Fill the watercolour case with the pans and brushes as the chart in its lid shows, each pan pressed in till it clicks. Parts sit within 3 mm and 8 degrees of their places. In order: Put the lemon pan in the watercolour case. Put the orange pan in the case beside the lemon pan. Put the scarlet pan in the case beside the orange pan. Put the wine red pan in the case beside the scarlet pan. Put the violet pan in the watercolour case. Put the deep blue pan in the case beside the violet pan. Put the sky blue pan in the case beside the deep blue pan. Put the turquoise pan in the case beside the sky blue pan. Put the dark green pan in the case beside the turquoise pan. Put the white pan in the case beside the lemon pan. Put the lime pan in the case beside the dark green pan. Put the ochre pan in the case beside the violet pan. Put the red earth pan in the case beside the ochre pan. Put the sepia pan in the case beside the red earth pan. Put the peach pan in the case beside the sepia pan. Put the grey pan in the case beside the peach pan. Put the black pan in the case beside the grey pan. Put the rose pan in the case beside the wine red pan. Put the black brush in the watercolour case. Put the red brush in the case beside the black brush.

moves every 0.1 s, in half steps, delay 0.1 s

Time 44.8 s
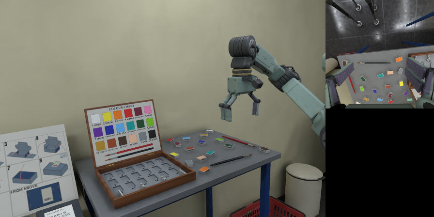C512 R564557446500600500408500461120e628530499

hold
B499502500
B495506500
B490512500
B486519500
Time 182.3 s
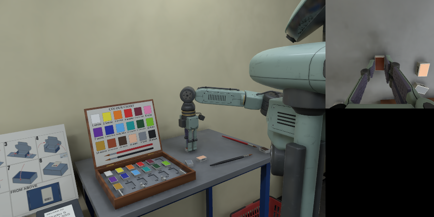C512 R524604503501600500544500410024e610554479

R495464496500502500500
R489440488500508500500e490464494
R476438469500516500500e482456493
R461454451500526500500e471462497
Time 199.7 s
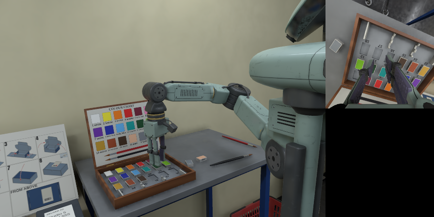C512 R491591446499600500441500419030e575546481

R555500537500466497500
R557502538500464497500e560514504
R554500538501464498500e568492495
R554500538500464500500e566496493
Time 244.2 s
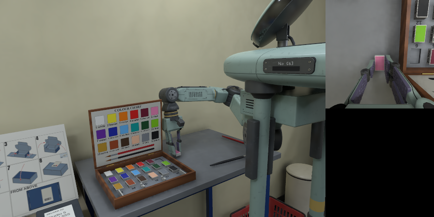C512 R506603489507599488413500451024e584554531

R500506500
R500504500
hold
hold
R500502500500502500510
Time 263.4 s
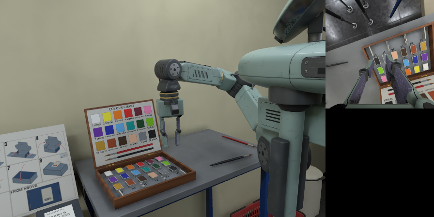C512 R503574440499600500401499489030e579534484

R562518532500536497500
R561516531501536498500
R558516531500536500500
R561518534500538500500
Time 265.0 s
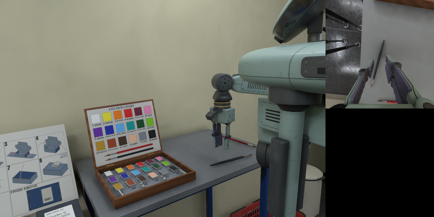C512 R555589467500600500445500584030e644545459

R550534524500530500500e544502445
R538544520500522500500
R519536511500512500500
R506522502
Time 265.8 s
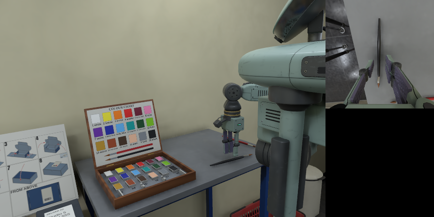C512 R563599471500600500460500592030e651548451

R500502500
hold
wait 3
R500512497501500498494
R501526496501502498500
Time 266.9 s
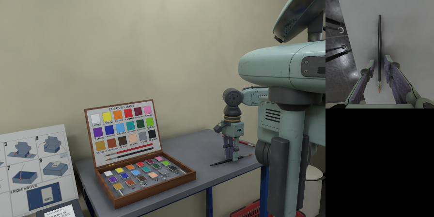C512 R564605470500600500461500592024e652550451

hold
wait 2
R499500502
hold
R500500503
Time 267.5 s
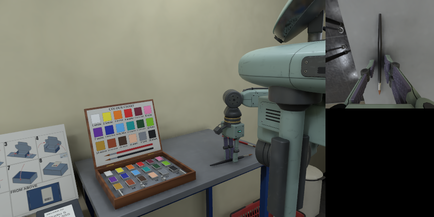C512 R564605470500600500461500592024e652550451

hold
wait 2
R500500500500500500483
hold
hold
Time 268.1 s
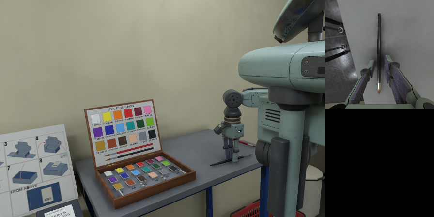C512 R564605471500600500461500592023e652550451

hold
hold
hold
hold
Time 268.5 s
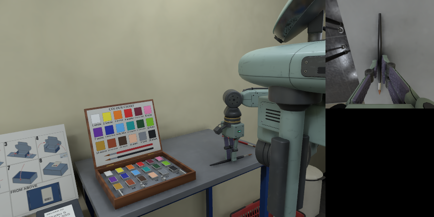C512 R564605471500600500461500592009e652550451

R500500500500500500496
hold
hold
R500494500
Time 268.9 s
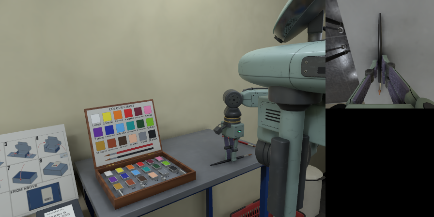C512 R564605471500600500461500592009e652550451

R498484499
R497462497500496500500
R491438495498490499500
R484430491497482497500
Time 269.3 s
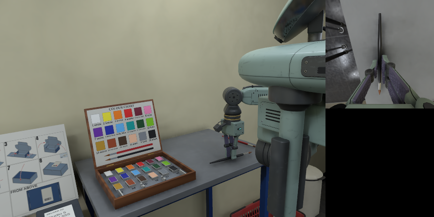C512 R563600470500600500459500591009e651547452

R476442485494472498500
R470462482493464499500
R467478480491462498500
R467490480491462498500
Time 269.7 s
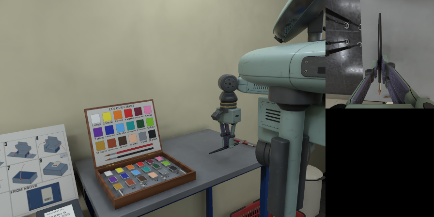C512 R558588467502600497440504580009e644544459

R469496481493462499500
R469500481493462499500
R469500481493464499500
R466500481492464501500e460502534
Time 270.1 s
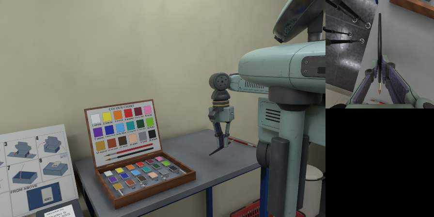C512 R551588463505600492421509560009e636545467

R467500480492462501500
R469500481493462502500
R469500481493464502500
R469500481490464502500
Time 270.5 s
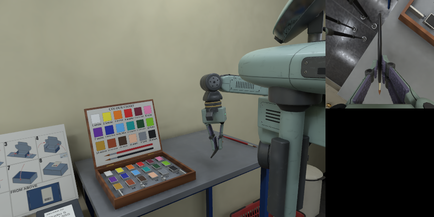C512 R544588459507599488407511536009e627546475

R467500480490462502500
R469500481490462502500e459498523
R469500481492462503500e463482513
R466500481490464505500e461488514
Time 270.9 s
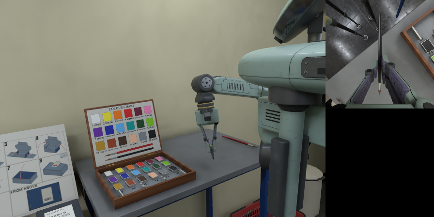C512 R537588455510598483401511508009e617546480

R466500481490464505500
R469500481489464504500
R469500481490464505500
R469500481490464505500
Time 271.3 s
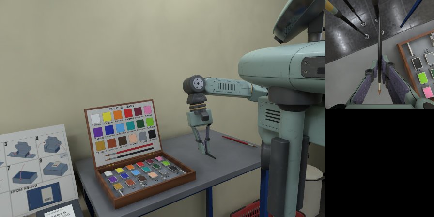C512 R530587451512597479402508480009e607549485

R469500481490464505500e458496512
R476500485490472505500e476480500
R488500492e490484497
hold
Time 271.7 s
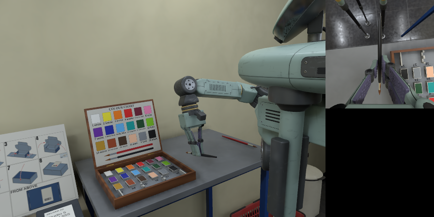C512 R525588447514596476409502458009e601547486

R500500500500500500500
hold
R494500495499492502500
R481500489493478505500
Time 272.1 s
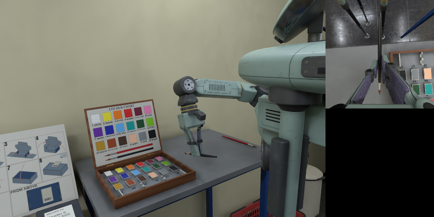C512 R524588447514596475410502456009e600547487

R472500484489466507500
R466500481488464505500
R467500480489464507500
R469500481488464508500e459498505
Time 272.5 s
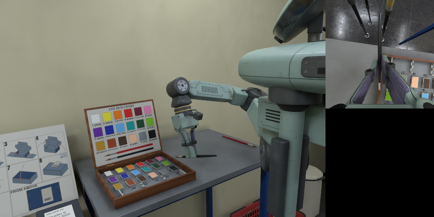C512 R517587443517594471425493435009e589552490

R469500481488464508500e466486500
R469500481488466508500e461502503
R469500481488466511500e455520506
R467500483488466511500
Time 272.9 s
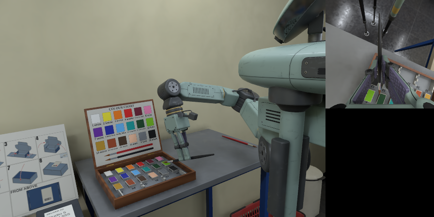C512 R511587439519593467445482418009e581553491

R469500481487466510500
R467500480487466510500e460506500
R467500480487466510500e464490496
R467498480487466512500e460506497
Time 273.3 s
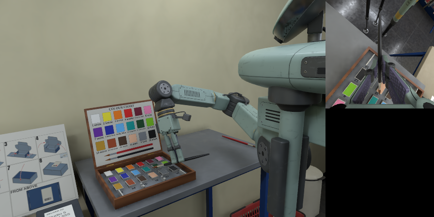C512 R504587435521591463469471410009e571555491

R469500481487466512500e456524499
R469500481485466511500e456528499
R469500481485468511500e453528497
R469500481487468512500e461504493
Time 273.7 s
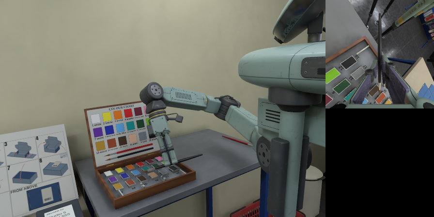C512 R497587430523588459495460409009e561560490

R469502481485466514500e470494492
R469502481485468514500e462508492
R467502480485468514500e457526492
R467506480484468513500e455530491
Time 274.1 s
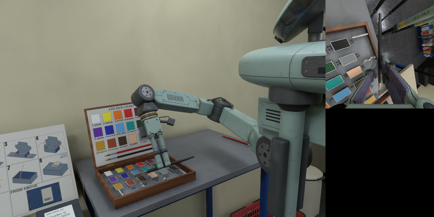C512 R490588426525586456521451416009e553562489

R470514482485470514500e462534492
R473526485487474512500e474526494
R481530489491482508500e485510495
R491526495496492505500e498494499
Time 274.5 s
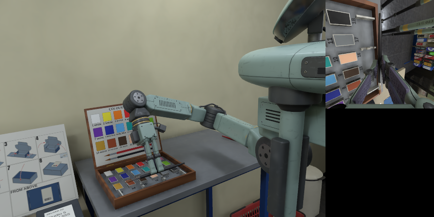C512 R484592423527584453540445427009e547567487

R498518499e504494501
R502512501e506500502
R502508501e500502500
hold
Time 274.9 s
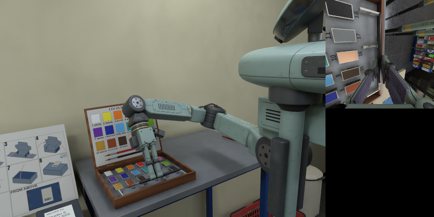C512 R484595423527584453541446427009e548566487

hold
hold
R500500500
R500506500
R500514500
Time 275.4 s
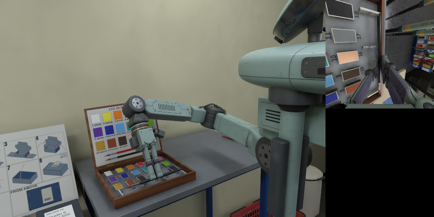C512 R484595423527584453541446427009e548567487

R499520502
R499522502
R500518500
R500514500
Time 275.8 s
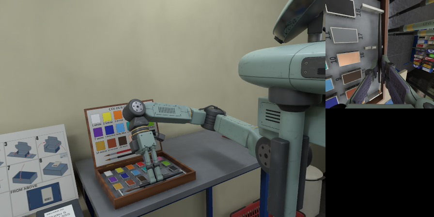C512 R484600423527584453541446427009e548569488

R500508500
hold
hold
R500500500500500500510
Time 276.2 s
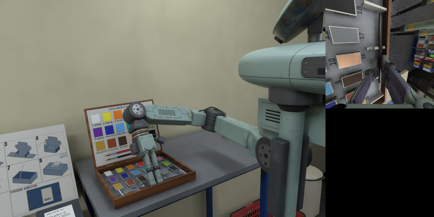C512 R484601423527584453541446427009e548570488

R500500500500500500505
hold
hold
R500498500
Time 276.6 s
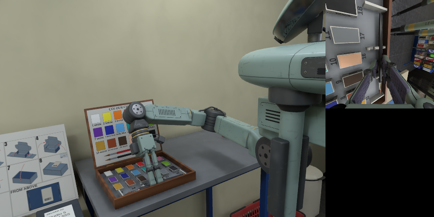C512 R484601423527584453541446427014e548570488

R499492504
R494480510e498486499
R490466518e497478497
R491470516e497482497
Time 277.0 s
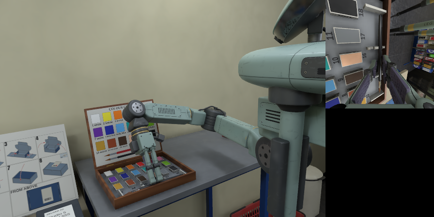C512 R483598425527584453541446427014e548567487

R495484509e498492499
Re498494499
hold
hold
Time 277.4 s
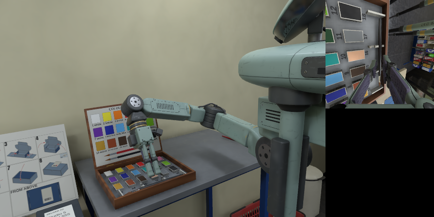C512 R482595427527584453541446427014e548566487

R510488519500496503516
R523476541501488508500e532478509
R546478560501480514500e565466516
R569488570502472520500e595456518
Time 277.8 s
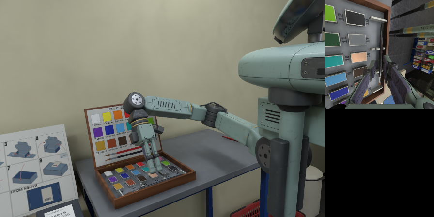C512 R485592432526585454548448429025e554562489

R583498576503468521500e610460515
R584500574503468521500e614452505
R582500573503468518500e612460498
R584500574504466520500e609472493
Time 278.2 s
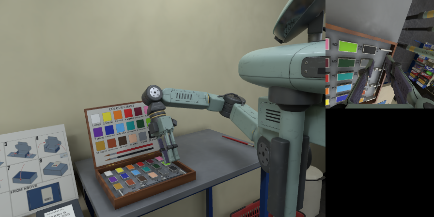C512 R505591450521590462572460444030e579553491

R585500576504466520500e607480486
R582500573504466517500e603474478
R584500574505464515500e601472471
R584500574507464516500e595484468
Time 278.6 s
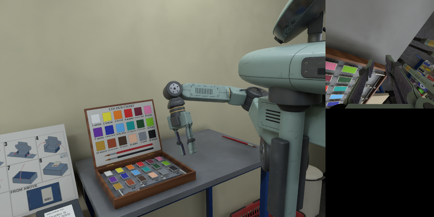C512 R520591464517593469587471460030e601548487

R585500573507464516500e594490464
R584500574505464515500e588488459
R584500574507464514500e582484454
R584500574508464512500e576492454
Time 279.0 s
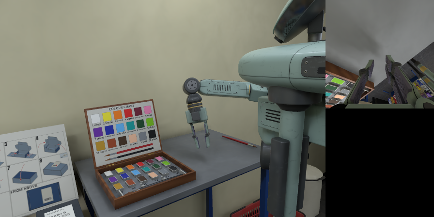C512 R538591480513596477597483484030e621546478

R582500573508464512500e567490452
R582500573508464512500e563504457
R584500574509464511500e558504457
R582500573509462511500e552504458
